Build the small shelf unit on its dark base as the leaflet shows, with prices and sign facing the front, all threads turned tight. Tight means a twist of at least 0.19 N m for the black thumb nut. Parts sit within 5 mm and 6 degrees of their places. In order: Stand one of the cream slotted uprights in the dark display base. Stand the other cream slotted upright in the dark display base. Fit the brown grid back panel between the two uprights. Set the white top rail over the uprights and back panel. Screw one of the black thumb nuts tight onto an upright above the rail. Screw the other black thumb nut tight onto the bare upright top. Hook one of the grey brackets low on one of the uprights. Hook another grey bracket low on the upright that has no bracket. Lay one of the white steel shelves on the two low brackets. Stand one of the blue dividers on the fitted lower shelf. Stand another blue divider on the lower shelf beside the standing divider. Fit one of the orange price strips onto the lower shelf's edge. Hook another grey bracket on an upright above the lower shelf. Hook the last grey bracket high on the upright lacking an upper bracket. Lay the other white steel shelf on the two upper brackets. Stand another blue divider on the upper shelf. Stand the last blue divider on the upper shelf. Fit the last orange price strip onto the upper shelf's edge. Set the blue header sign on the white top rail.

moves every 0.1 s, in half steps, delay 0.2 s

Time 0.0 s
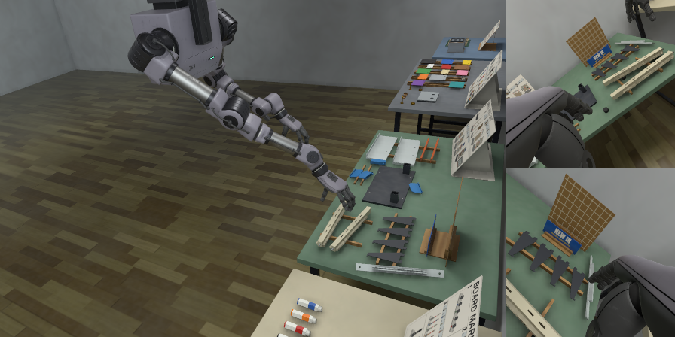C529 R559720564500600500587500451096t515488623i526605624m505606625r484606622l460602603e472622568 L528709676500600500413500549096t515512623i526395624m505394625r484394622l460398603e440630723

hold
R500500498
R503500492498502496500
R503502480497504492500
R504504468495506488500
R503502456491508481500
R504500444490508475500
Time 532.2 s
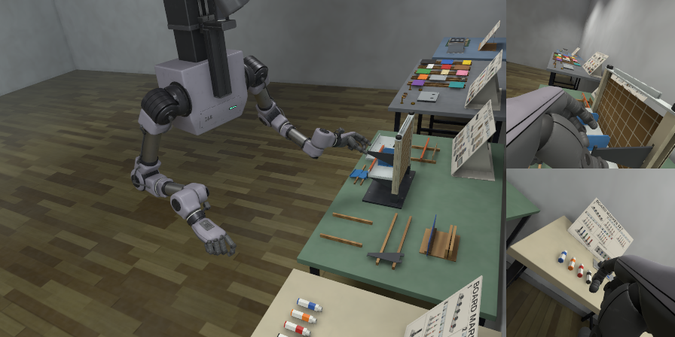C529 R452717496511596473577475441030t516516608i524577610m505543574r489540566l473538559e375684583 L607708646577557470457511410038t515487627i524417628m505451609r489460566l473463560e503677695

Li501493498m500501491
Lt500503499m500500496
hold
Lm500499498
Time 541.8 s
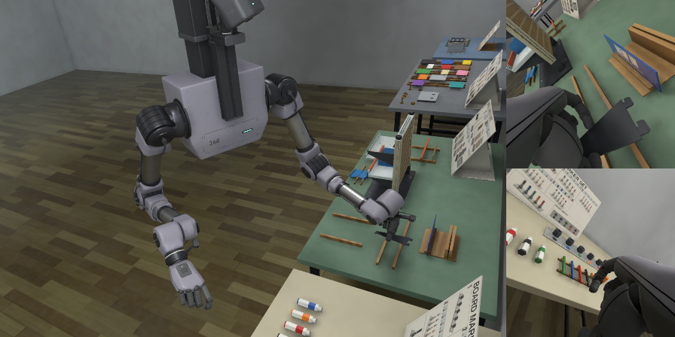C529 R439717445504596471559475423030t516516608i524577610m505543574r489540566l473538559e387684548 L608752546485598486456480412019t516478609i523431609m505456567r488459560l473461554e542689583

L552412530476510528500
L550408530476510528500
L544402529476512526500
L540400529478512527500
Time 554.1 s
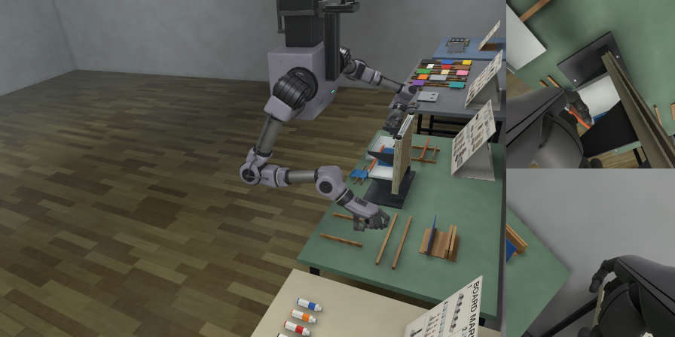C529 R579717512517596477589475463030t516516608i524577610m505543574r489540566l473538559e482684576 L655716699456500410518402491030t515484608i524421609m505456572r489460563l473462557e612644735

L509500519m500500501l500500501
L514500527
L516500529
L514500529
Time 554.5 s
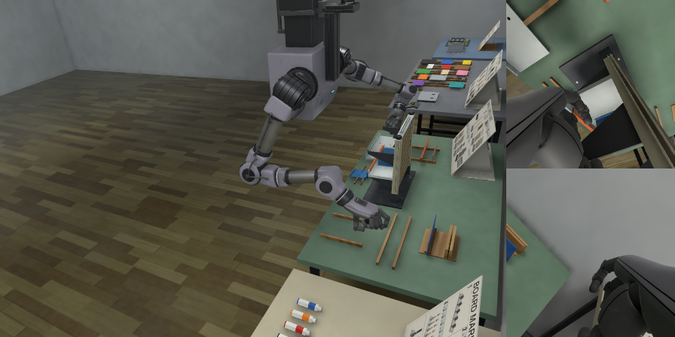C529 R579717512517596477589475463030t516516608i524577610m505543574r489540566l473538559e482684576 L657716702456500410518402491030t515484608i524423610m505456574r489460566l473462559e613645734

L509500521
L503500508
hold
hold
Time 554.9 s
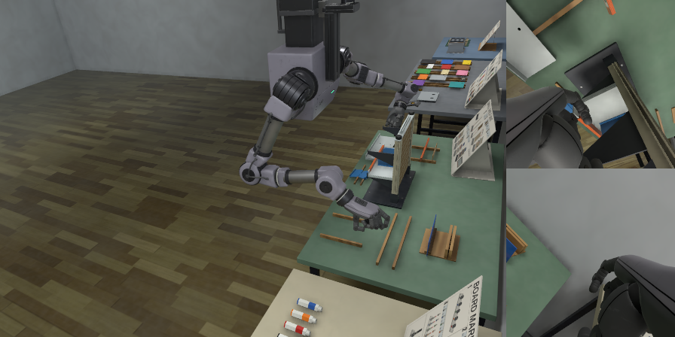C529 R579717512517596477589475463030t516516608i524577610m505543574r489540566l473538559e482684576 L659716707456500410518402491030t515484608i524423610m505456574r489460566l473462559e616648730

Lt500500501i500499502m500500501
Lt500504508i500493510m500499512
Lt500513514i501483515m500491532
Lt500523513i502478512m500462546
Lt500523506i501483504m500441536
Lm500456518
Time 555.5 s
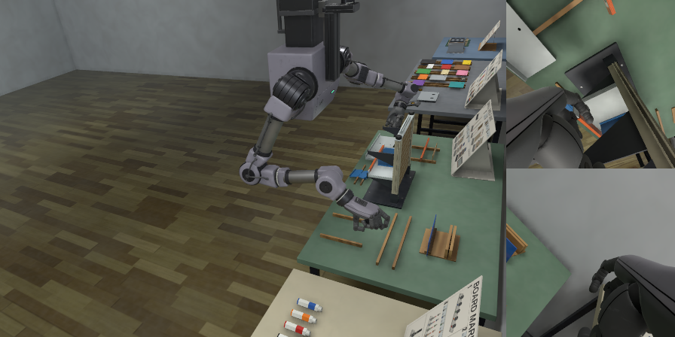C529 R579717512517596477589475463030t516516608i524577610m505543574r489540566l473538559e482684576 L659716707456500410518402491040t515489617i524414621m505456589r489460566l473462559e616648730

Li500497499m500475502
Lm500489499
hold
hold
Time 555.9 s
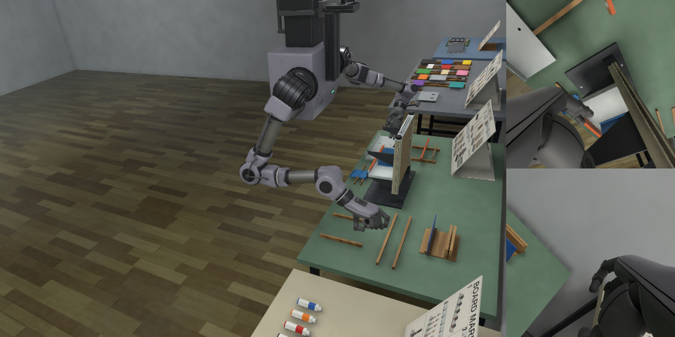C529 R579717512517596477589475463030t516516608i524577610m505543574r489540566l473538559e482684576 L659716707456500410518402491096t515512623i525399626m505401626r489460566l473462559e616648730

Lm500499500
hold
L502500500500502500500t500493501i500503500m500503500
L506500500500504494500t500490501i499506500m500507500
L512500503499508486500t500488501i499508500m500510500
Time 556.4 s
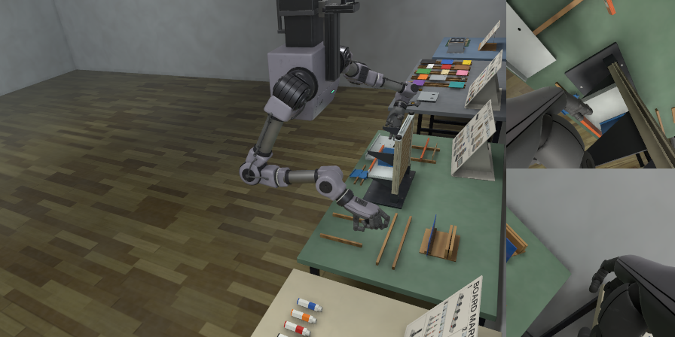C529 R579717512517596477589475463030t516516608i524577610m505543574r489540566l473538559e482684576 L659716707456500410518402491096t515512623i526396625m505394625r489460566l473462559e616648730

L516500505500510478500t500489500i499509499m500511500
L522500504500512474500t500489500i499509499m500511500
L524500506500516470500t500489500i499509500m500510500
L526500506500518466500t500489500i499510500m500510500
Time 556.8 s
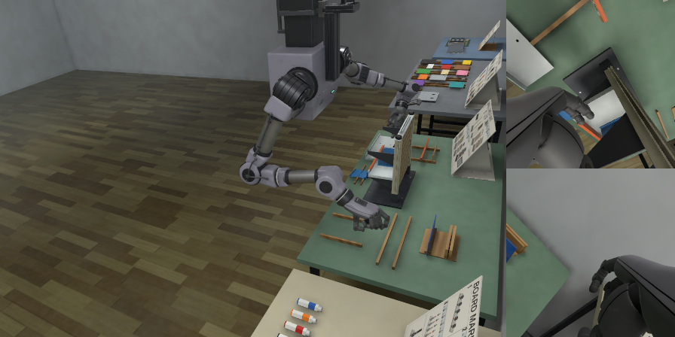C529 R579717512517596477589475463030t516516608i524577610m505543574r489540566l473538559e482684576 L661716707451504413508401491079t515499624i525406625m505404625r489460566l473462559e616648730

L526500506500518466500t500489500i499510500m500511500
L526502506500516466500t500489500i499511500m500511500
L526502506500516466500t500491500i499511500m500511500
L526502508500516468500t500491500i499511500m500511500
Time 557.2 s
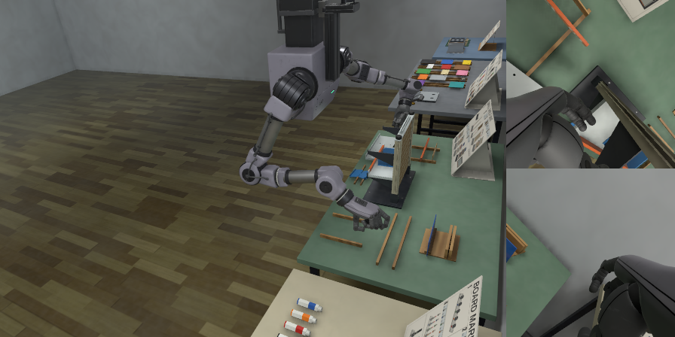C529 R579717512517596477589475463030t516516608i524577610m505543574r489540566l473538559e482684576 L666717709443517420484402491052t515485624i524418625m505418625r489460566l473462559e617646731

L528502508500518468500t500501500i500501500m500501500
L530502508500518466500t500495499i500502500m500502500r500500499l500500499
L528500506500518466500t500499500i500502500m500502500r500500501l500500501
L528500506500518468500t500497500i500505500m500505500r500500501
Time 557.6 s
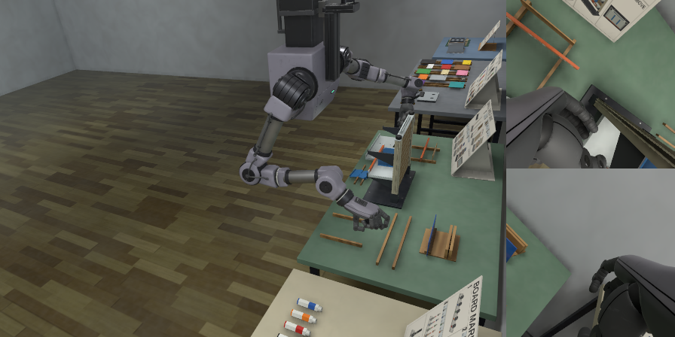C529 R579717512517596477589475463030t516516608i524577610m505543574r489540566l473538559e482684576 L672718711439531427460409495031t515476624i523430625m505430625r489460566l473462559e618644732

L528502506500518468500t501500500i500501500m500501500l500500501
L528502506498518466500t501493499i500503499m500503499r500500499l500500498
L526502506500518466500t500499500i500501500m500502500r500500499l500500499
L528502506500518468500t500498500i500502500m500502500
